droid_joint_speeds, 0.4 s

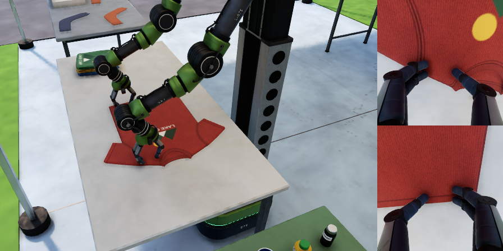R joints 1 25 41 -1 -106 -1, 501 -228 18, 1 1 -100, 100 0 1, 46, tips 0 -32 146, 12 31 147, -12 31 147. L joints -3 24 42 2 -106 3, 500 195 18, 1 0 -100, -100 -1 -1, 45, tips 0 32 146, 12 -31 147, -12 -31 147. Torso joints 779. Base. Camera 702 1105 912, -30 -72 -62, -92 38 0

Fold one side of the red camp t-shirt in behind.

[0.00, -0.01, 0.02, 0.00, 0.00, 0.00, 0.74, 0.000, 0.013, 0.000, 0.000, -0.016, 0.000, 0.000, -0.012, 0.000, 0.00, 0.00, -0.01, 0.00, 0.02, 0.00, 0.74, 0.000, -0.014, 0.000, 0.000, 0.012, 0.000, 0.000, 0.013, 0.000, 0.000, 0.000, 0.000, 0.000]
